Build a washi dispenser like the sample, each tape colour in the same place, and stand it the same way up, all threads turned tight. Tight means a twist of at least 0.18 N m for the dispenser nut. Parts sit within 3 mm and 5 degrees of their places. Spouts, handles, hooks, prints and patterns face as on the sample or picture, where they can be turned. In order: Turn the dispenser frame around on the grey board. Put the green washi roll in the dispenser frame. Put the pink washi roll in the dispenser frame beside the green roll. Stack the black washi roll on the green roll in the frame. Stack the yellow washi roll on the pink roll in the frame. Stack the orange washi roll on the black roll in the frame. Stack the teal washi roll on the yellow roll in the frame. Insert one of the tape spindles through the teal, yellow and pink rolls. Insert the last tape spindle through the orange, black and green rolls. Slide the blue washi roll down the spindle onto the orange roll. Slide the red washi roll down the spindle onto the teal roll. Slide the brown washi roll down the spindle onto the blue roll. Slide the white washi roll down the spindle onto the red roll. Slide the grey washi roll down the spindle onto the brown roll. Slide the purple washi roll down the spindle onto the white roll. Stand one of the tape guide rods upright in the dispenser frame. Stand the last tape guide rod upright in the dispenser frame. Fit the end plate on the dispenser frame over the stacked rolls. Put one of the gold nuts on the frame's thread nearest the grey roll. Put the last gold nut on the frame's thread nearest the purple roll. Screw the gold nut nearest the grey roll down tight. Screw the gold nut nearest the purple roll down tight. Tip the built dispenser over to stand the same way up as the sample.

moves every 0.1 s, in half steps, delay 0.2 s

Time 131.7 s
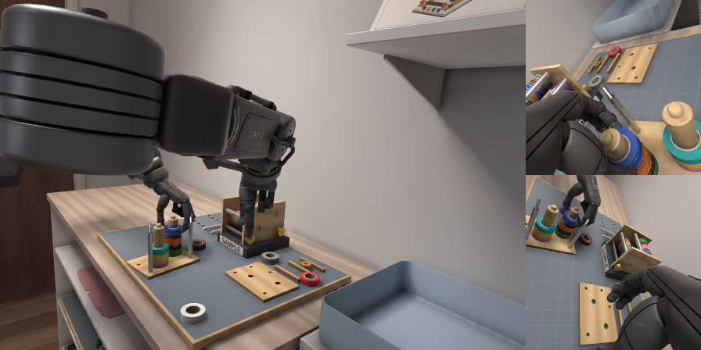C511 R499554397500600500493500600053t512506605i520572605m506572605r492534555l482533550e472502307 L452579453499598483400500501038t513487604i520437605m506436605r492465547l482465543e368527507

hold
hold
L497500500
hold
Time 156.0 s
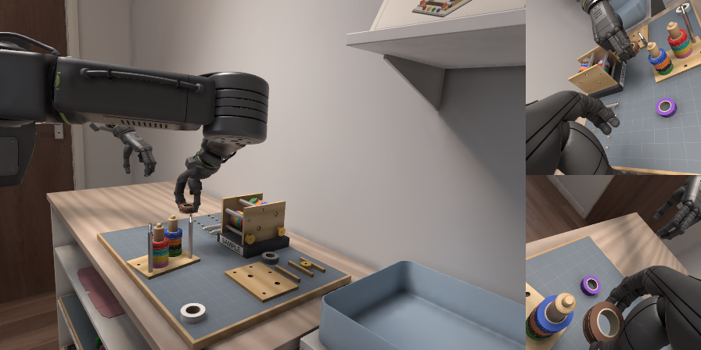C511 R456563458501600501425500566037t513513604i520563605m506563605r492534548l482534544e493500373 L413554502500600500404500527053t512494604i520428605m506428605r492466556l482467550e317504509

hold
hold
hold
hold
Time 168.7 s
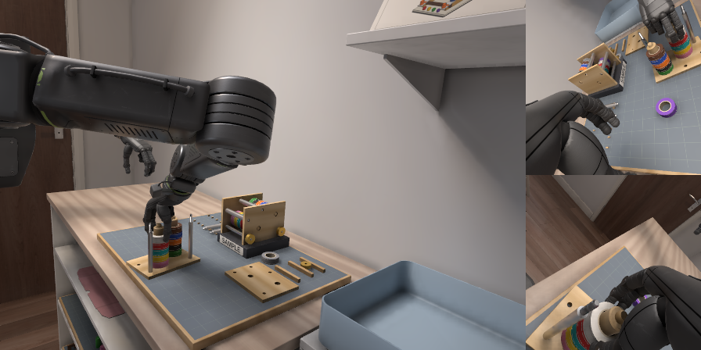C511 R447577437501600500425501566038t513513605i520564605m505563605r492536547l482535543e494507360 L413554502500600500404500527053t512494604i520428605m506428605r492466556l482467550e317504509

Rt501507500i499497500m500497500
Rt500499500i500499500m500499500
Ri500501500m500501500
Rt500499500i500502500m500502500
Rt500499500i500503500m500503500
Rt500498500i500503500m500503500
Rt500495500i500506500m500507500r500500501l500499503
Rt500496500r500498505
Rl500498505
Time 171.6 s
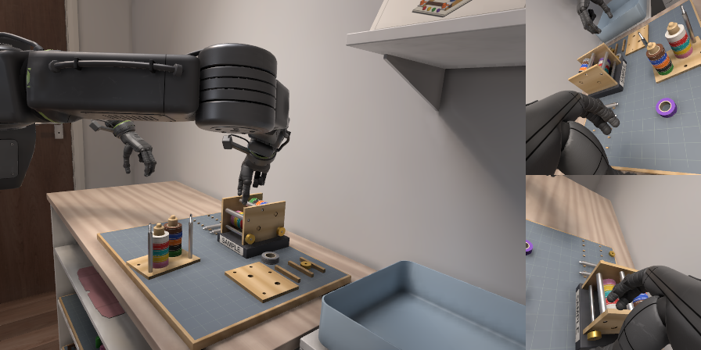C511 R498556450485599501496498600053t513506605i520572605m505572605r492534555l482533550e494499355 L413554502500600500404500527053t512494604i520428605m506428605r492466556l482467550e317505509

R559606513498528503500e497546545
R537610507499518502500
R518608503
R504596501
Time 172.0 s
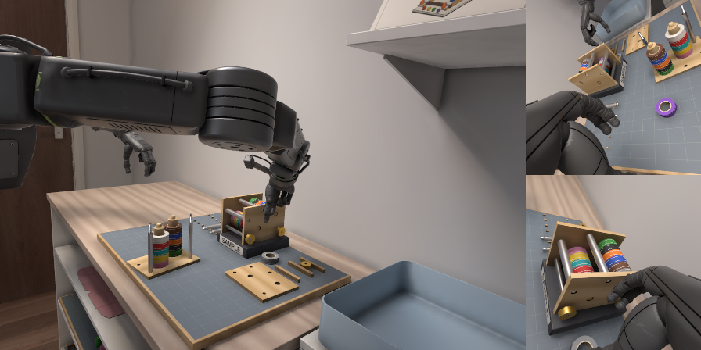C511 R511570453482598503516500599053t513506605i520572605m505572605r492534555l482533550e494506362 L413554502500600500404500527053t512494604i520428605m506428605r492466556l482467550e317504509

R498574499
R497548498
hold
hold
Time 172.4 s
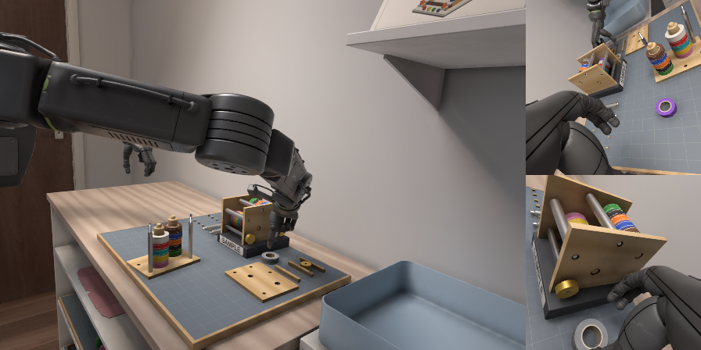C511 R513584454482598503518500598053t513506605i520572605m505572605r492534555l482533550e492514365 L413554502500600500404500527053t512494604i520428605m506428605r492466556l482467550e317504509

hold
R498500499
hold
R498500499
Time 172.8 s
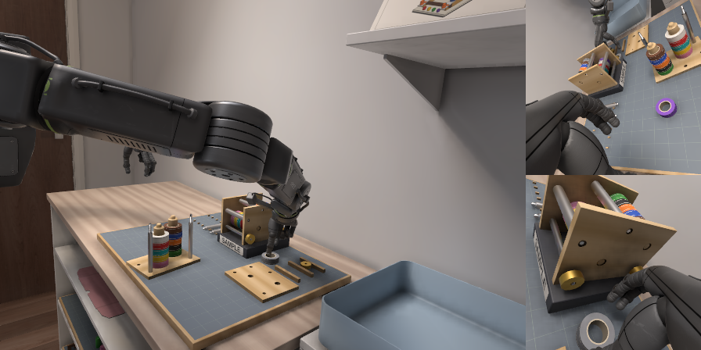C511 R513587453482598503519500598053t513506605i520572605m505572605r492534555l482533550e492514365 L413554502500600500404500527053t512494604i520428605m506428605r492466556l482467550e317504509

R498508499501500498500
R498518499
R500530497
R500536497500500497500
R500532497
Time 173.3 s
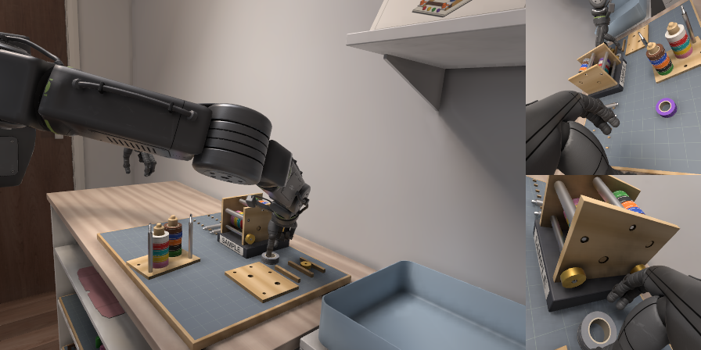C511 R513589453483598504518500598053t513506605i520572605m505572605r492534555l482533550e492516366 L413554502500600500404500527053t512494604i520428605m506428605r492466556l482467550e317504509

R498522499
hold
R498504499
hold
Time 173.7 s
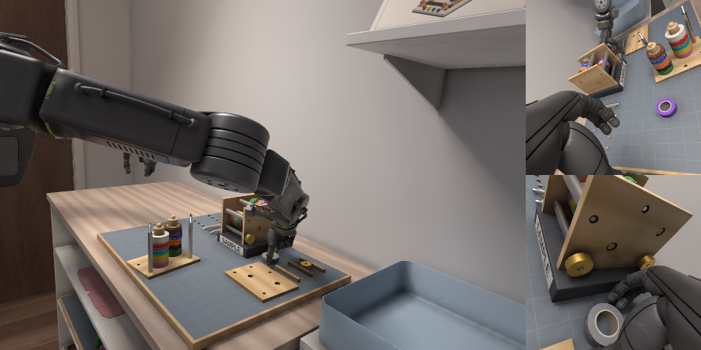C511 R513593453483599503519500598053t513506605i520572605m505572605r492534555l482533550e491518367 L413554502500600500404500527053t512494604i520428605m506428605r492466556l482467550e317504509

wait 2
Rt500504500i500495500m500495500
hold
Rt500504500i500495500m500495500
Rt500504500i500495500m501495500
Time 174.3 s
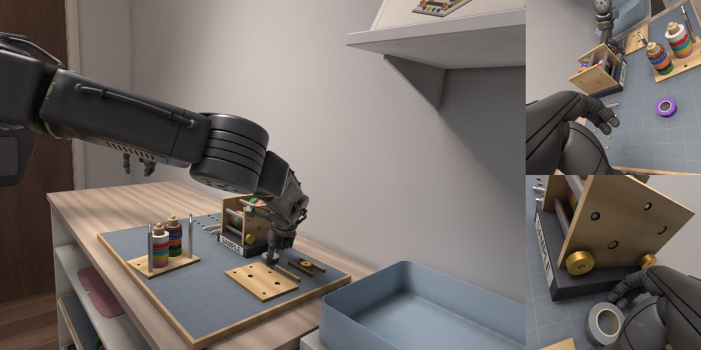C511 R513594453484599503519500598047t513509605i520568605m505568605r492534555l482533550e491519367 L413554502500600500404500527053t512494604i520428605m506428605r492466556l482467550e317504509

Rt500504500i500495500m501495500
Rt500504500i500495500m500495500
Rt500500499i499500500m500499500
Rt500505499i499499499m500498499
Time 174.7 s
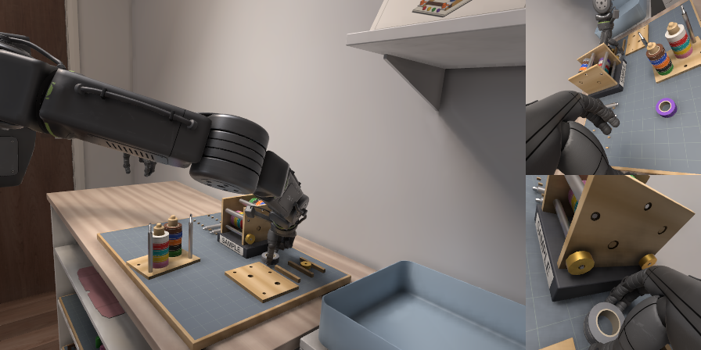C511 R513594453484599503519500598040t513511605i520564605m506564605r492534555l482533550e491519367 L413554502500600500404500527053t512494604i520428605m506428605r492466556l482467550e317504509

Rt501510499i499496499m500497499r500500498l500500498
Rt501513499i500494500m500495499l501500498
R497492498i500494500r500500497
R495482496t500512498i500493499m500493498l501500498
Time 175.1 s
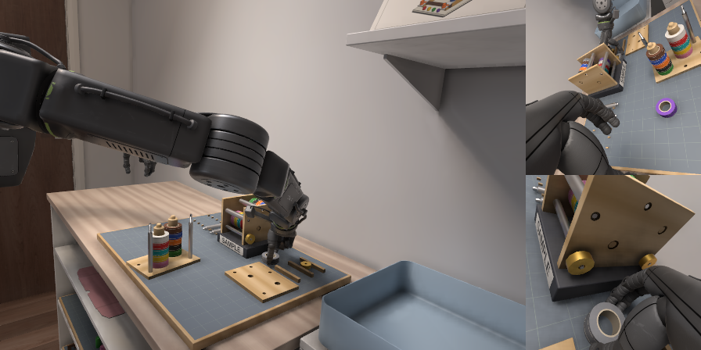C511 R513594453484599503519500598038t513513604i520564605m505564605r492534554l482533549e491519367 L413554502500600500404500527053t512494604i520428605m506428605r492466556l482467550e317504509

R485464487500496500500r500500498e509472484
R466446473500490500500r500500498l500500498e511456461
R443428456500482500500t501513498r500500498l500500498e512446442
R422418444499474502500e508442427
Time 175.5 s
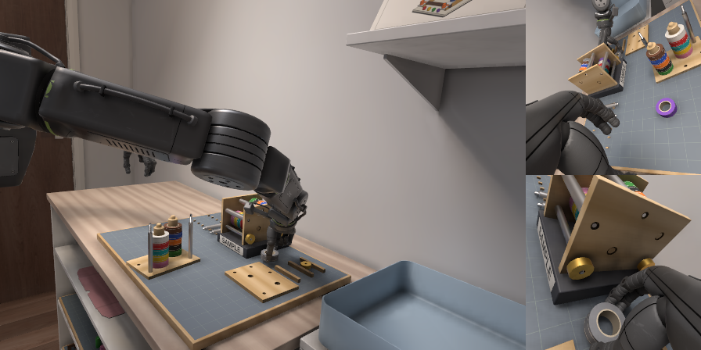C511 R511590452484599503517500599038t512513604i520563605m506563605r492534552l483533546e492515364 L413554502500600500404500527053t512494604i520428605m506428605r492466556l482467550e317504509

R411412435499470502500r500500498l500500498
R406410432499468502500
R401408436500468503500
R396408446500466503500t502513498i499494499r499501499l500501499
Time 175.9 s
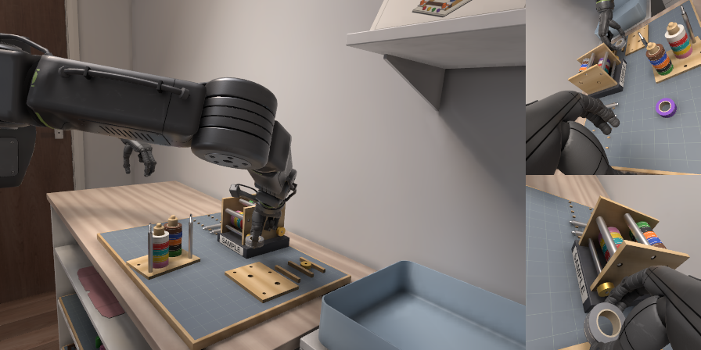C511 R498576443484599501503500600038t512513604i520563605m506563605r492534549l482533544e493506352 L413554502500600500404500527053t512494604i520428605m506428605r492466556l482467550e317504509

R387412465500462503500
R380420492499460502500e502470497
R378436522499458502500m499494499r500501499l500501499e506474539
R376456548499460502500e512478573
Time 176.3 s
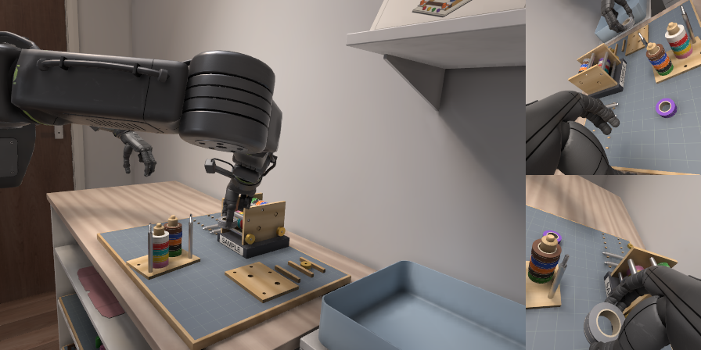C511 R482563437483599498484499599038t513513604i520563605m506563605r491534548l482534543e492501344 L413554502500600500404500527053t512494604i520428605m506428605r492466556l482467550e317504509

R379476565499460502500e512488600
R381488572499462502500e508496612
R396504565500466500500e502504606
R418526549502474501500e498516588
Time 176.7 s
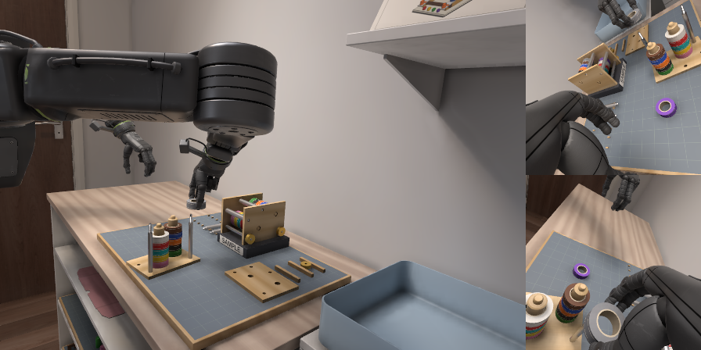C511 R463557446484599493462500593038t513513604i520563605m505563605r492535548l482535543e494498357 L413554502500600500404500527053t512494604i520428605m506428605r492466556l482467550e317504509

R446534530502484501500r500501499
R472526514
hold
R496504499
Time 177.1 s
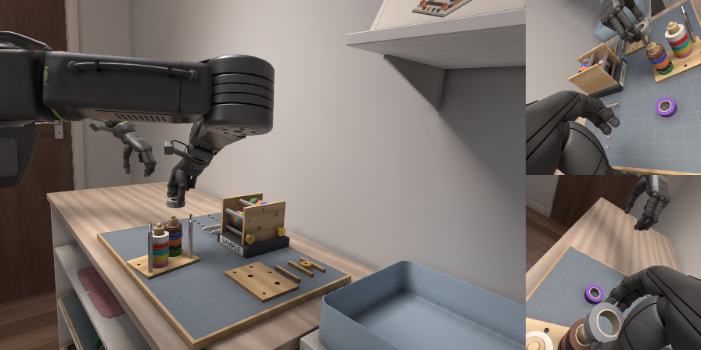C511 R452561453485598491452500588038t513513604i520563605m505563605r492536547l482535543e493500368 L413554502500600500404500527053t512494604i520428605m506428605r492466556l482467550e317504509

hold
hold
R498504499
R498508499
R498518499t500513498
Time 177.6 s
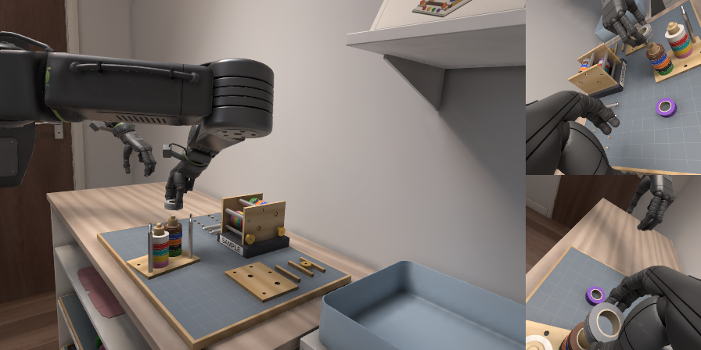C511 R452562453485598492452500588038t513513604i520563605m505563605r492536547l482535542e493500369 L413554502500600500404500527053t512494604i520428605m506428605r492466556l482467550e317504509

R498524496
R498526496
R498524496
R500522497
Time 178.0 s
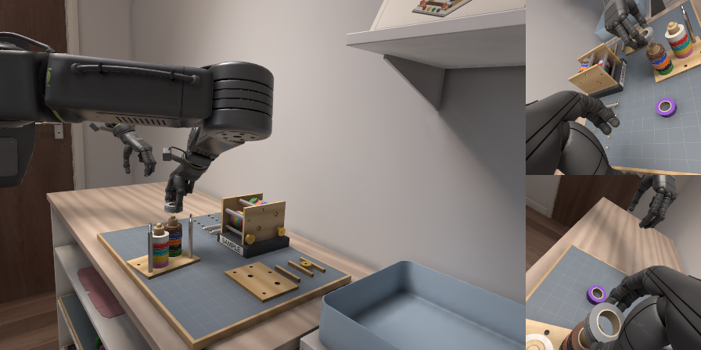C511 R452565453485598492452500588037t512513604i520563605m505563605r492536547l482535542e493502369 L413554502500600500404500527053t512494604i520428605m506428605r492466556l482467550e317504509

R498522499
R498526499
R498528499
R500526497
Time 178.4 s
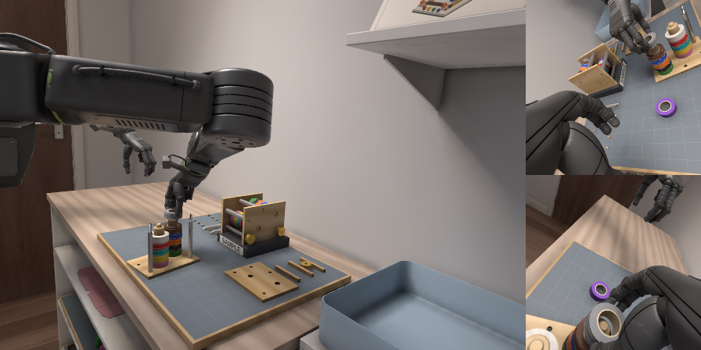C511 R452569453485598492452500588037t512513604i520563605m505563605r492536547l482535542e493504370 L413554502500600500404500527053t512494604i520428605m506428605r492466556l482467550e317504509

R500518497
R500510497
hold
hold
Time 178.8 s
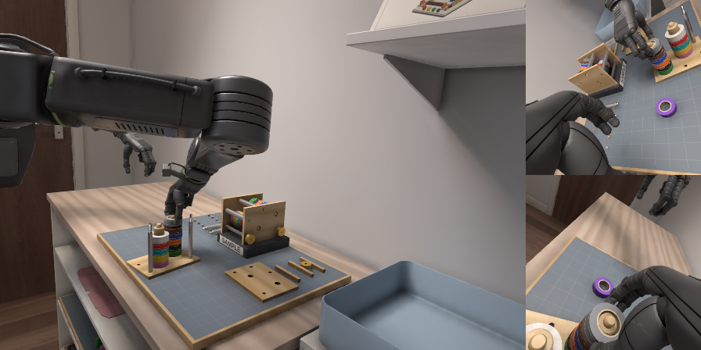C511 R451573453484598492452500588037t512513604i520563605m505563605r492536547l482535542e493506370 L413554502500600500404500527053t512494604i520428605m506428605r492466556l482467550e317504509

hold
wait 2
R500500497
R501500496
hold
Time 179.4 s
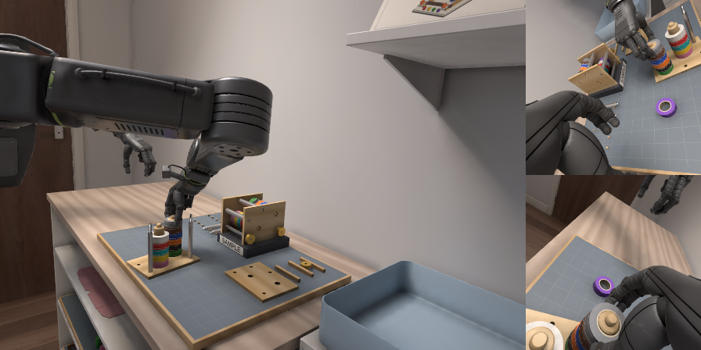C511 R451573453485598492452500588037t512513604i520563605m505563605r492536547l482535542e493506370 L413554502500600500404500527053t512494604i520428605m506428605r492466556l482467550e317504509

hold
hold
Rt501509499i499495499m500495499
Rt500503500i500498500m500498500
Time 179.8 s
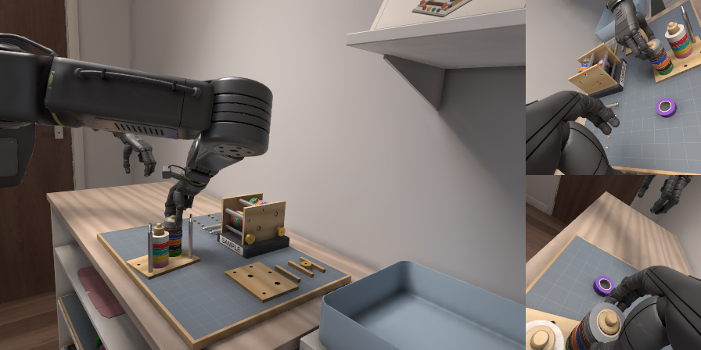C511 R452573453485598492452500588038t512512604i520563605m505563605r492536547l482535542e493506370 L413554502500600500404500527053t512494604i520428605m506428605r492466556l482467550e317504509

Rt500499500i500501500m500501500
Rt500499500
Rt500499500i500502500m500502500
Rt500498500i500503500m500503500
Rt500495500i500507500m500507500r500499501l500500501
Ri500507500m500507500r500497503l501498502
Rt500497500r500499505l500499503
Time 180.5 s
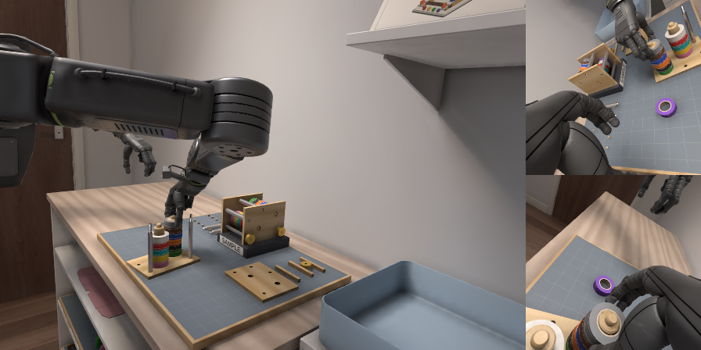C511 R452573453485598492452500588046t512509604i520567605m505567605r492536547l482535543e493506370 L413554502500600500404500527053t512494604i520428605m506428605r492466556l482467550e317504509

Rr500499504l500499503
R498496499t501500500l500500505 L501500496
R498484499r500500502 L508508489
R498468499r500500502 L516520477500502500500
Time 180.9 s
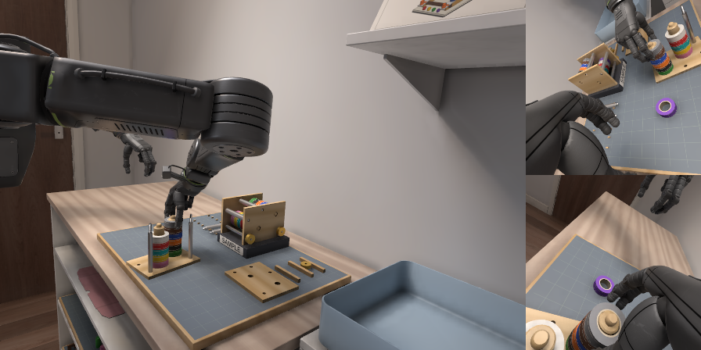C511 R452573453485598492452500588054t512506604i520572605m505572605r492534552l482533547e493506370 L413554502500600500404500527053t512494604i520428605m506428605r492466556l482467550e317504509

R500448497e501472498 L533540457500504500500
R502434494r500500502e503464490 L549558439500506500500
R512422484500502500500e504458474 L561572426500508500500
R522420469501506498500e504458454 L566578419500508500500
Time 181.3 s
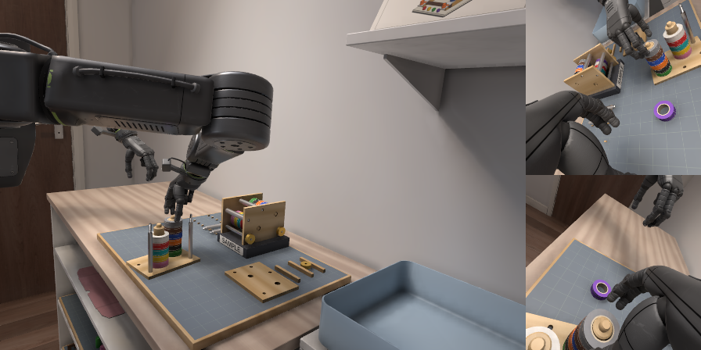C511 R452567453485598492452500588053t513506604i520572605m505572605r492534554l482533549e493503369 L417560497500600500404500529053t512494604i520428605m506428605r492466556l482467550e322506511

R544432443501510496500r500500501l500499501 L568582416500508500500
R562450421502516494500 L564584418501508498500
R577472405501520491500 L556586427501508498500
R585486396501522491500 L544584443
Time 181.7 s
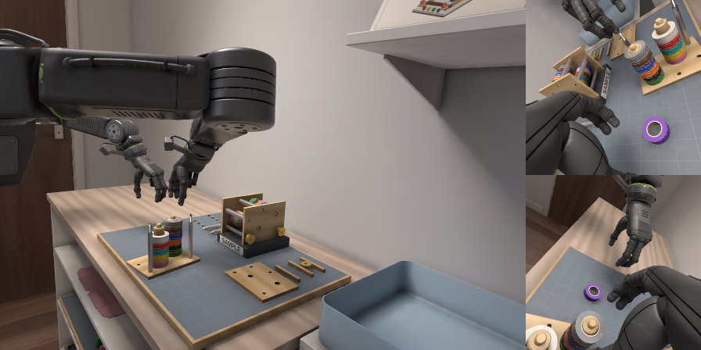C511 R457556446486599493456500590053t513506604i520572605m505572605r492534555l482533550e494497358 L428573485499600500406499533053t512494604i520428605m506428605r492466556l482467550e337513513

R589496391501524491500 L527570463
R590498390501524491500 L512550479
R588500389501524491500 L504528491
R589500391503524490500
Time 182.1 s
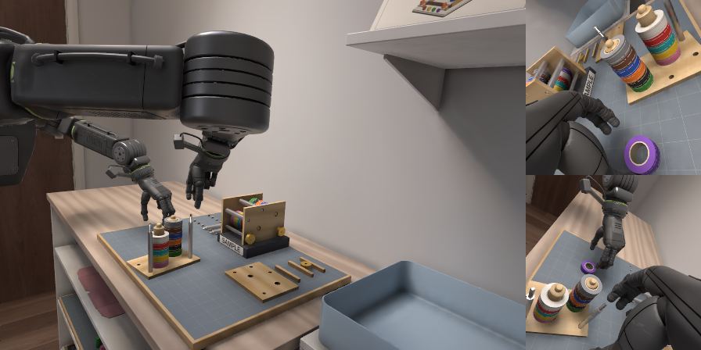C511 R472554430490599496468500595053t513506604i520572605m505572605r492534556l482532550e490498337 L434584477500600500406500535053t512494604i520428605m506428605r492466556l482467550e345521512

R590500390501524488500 L498504499
R589500391501524488500
R586500395500522490500
R579500402501520491500
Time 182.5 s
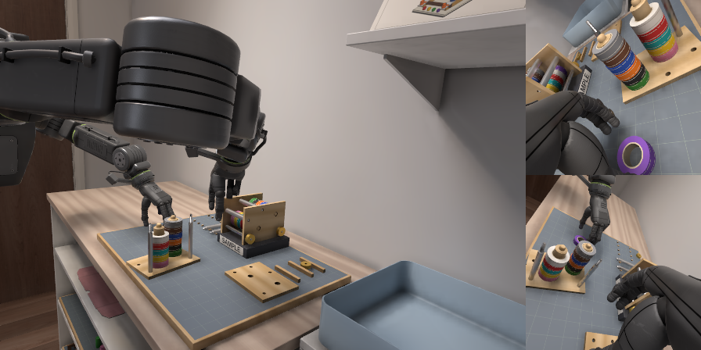C511 R486554412495600499481500598053t513506604i520572605m505572605r492534556l482532550e481499318 L434586477500600500406500535053t512494604i520428605m506428605r492466556l482467550e345522512

R563500420500516493500
R547500442499512494500
R526500467500508497500
hold
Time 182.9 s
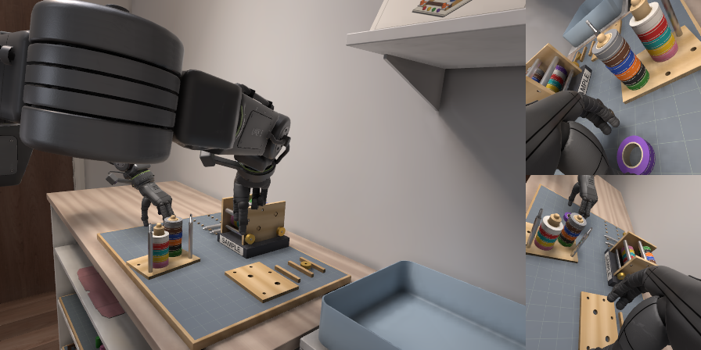C511 R497554399499600500490500600053t513506604i520572605m505572605r492534556l482532550e473500308 L434586477500600500406500535053t512494604i520428605m506428605r492466556l482467550e345522512

R502498494
hold
hold
hold
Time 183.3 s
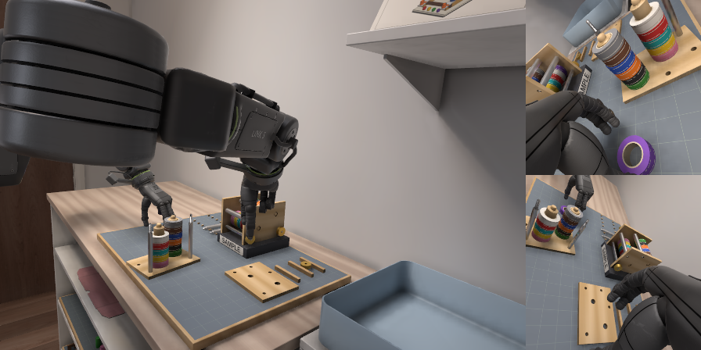C511 R499554397500600500492500600053t513506604i520572605m505572605r492534556l482532550e472500307 L434586477500600500406500535053t512494604i520428605m506428605r492466556l482467550e345522512

hold
hold
R496498502
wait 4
L498508499500502500500
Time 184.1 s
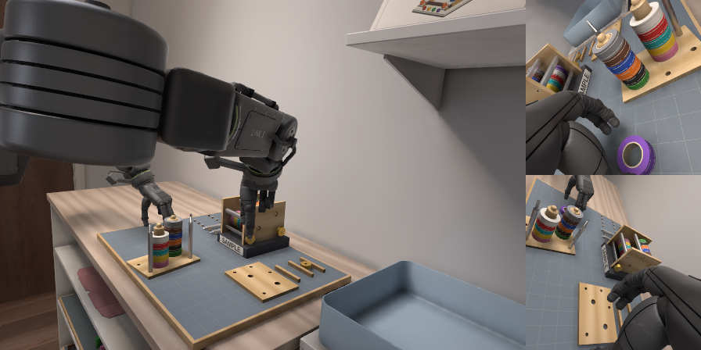C511 R499554397500600500492500600053t513506604i520572605m505572605r492534556l482532550e472500307 L434586477500600500406500535053t512494604i520428605m506428605r492466556l482467550e345522512

L498518499
L497532500
L497540500
L497536500
L497526500
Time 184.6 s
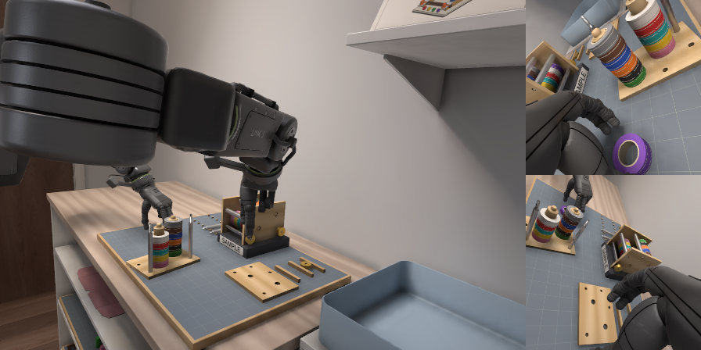C511 R499554397500600500492500600053t513506604i520572605m505572605r492534556l482532550e472500307 L434590477500600500407500536053t512494604i520428605m506428605r492466556l482467550e346523511

hold
hold
L498502499
hold
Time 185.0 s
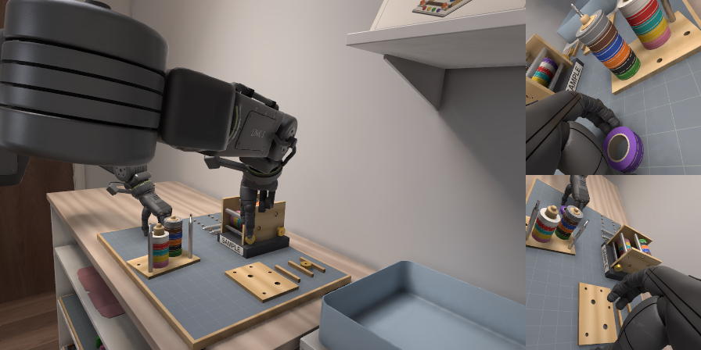C511 R499554397500600500492500600053t513506604i520572605m505572605r492534556l482532550e472500307 L434594477500600500407500536053t512494604i520428605m506428605r492466556l482467550e346525511

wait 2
Lt500494500i500505500m500505500
hold
Li500505500m500505500
Lt500496500i500505500m500505500
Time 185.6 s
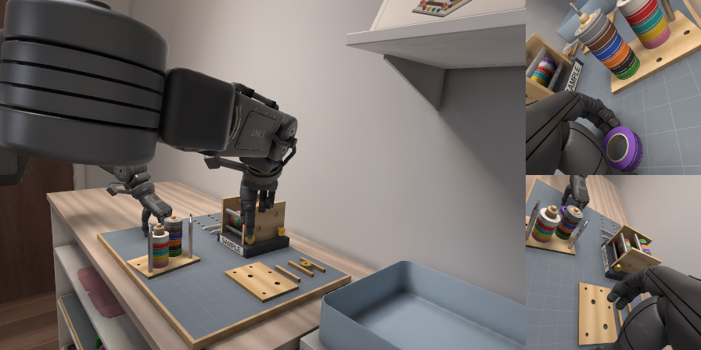C511 R499554397500600500492500600053t513506604i520572605m505572605r492534556l482532550e472500307 L434594477500600500407500536045t513490604i520432605m506432605r492466556l482467550e346525511

Lt500496500i500505500m500505500
Lt500500501i500505500m500505500
Lt500498500i499500500m500501500
Lt501492499i499501500m500502499r500500499l500500499
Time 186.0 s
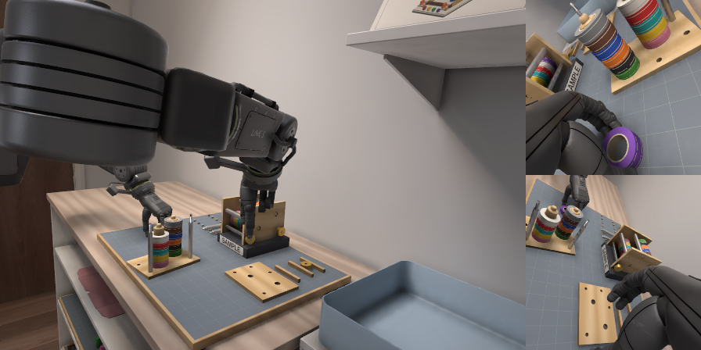C511 R499554397500600500492500600053t513506604i520572605m505572605r492534556l482532550e472500307 L434594477500600500407500536040t512489605i520436605m506436606r492466556l482467550e346525511

Lt501486498i499503500m499503499r500500497l500500498
Li500505499m499505498l501500498
L497492498t500488498i500508499m500508498l501500498
L496482495498502499500t500488498r500500498l501500498
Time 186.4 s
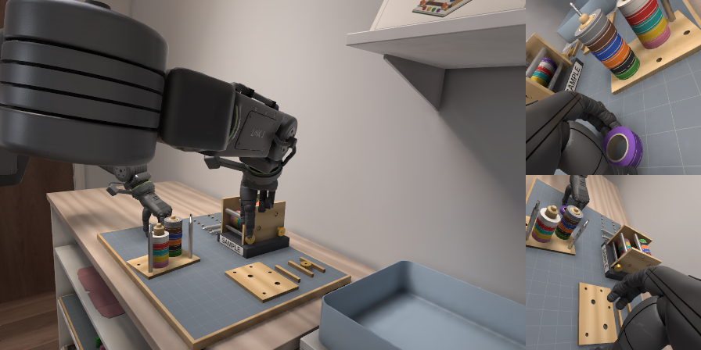C511 R499554397500600500492500600053t513506604i520572605m505572605r492534556l482532550e472500307 L434594477500600500407500536038t513486604i520435605m505436605r492466553l482467548e346525511

L496466482498506499500r500500498l500500498
L491448461500512500500i499506499r500500498l500500498
L488432435500520500500
L483420411500528500500t501487498r500500498l500499498
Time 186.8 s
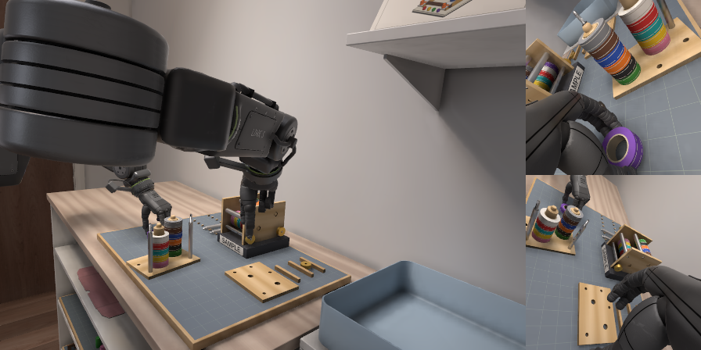C511 R499554397500600500492500600053t513506604i520572605m505572605r492534556l482532550e472500307 L433590475500600500408500538037t512487604i520437605m506436605r492466551l483467546e346524511

L485412398500532500500
L489404396500534500500e547466507
L507404399500536500500m499506499r500499498l500499499
L532408405500538500500
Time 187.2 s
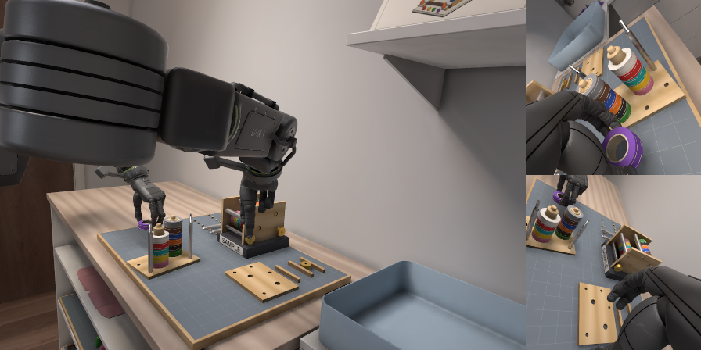C511 R499554397500600500492500600053t513506604i520572605m505572605r492534556l482532550e472500307 L431576460500600500415500552037t512487604i520437605m506436605r492466549l482466544e350520512

L557424408499538502500
L575446411497538500500
L573468420497534500500r499499499l500499499
L559484436498528499500
